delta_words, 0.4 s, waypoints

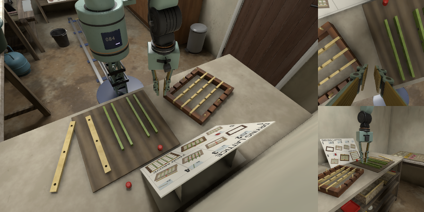R 28 577 529, 1 100 1, -100 1 -7, 22. Camera 680, 2 80 60, 100 -3 0

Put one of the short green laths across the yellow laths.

R left 90 down 11 near 52 ccw 25 tipleft 1
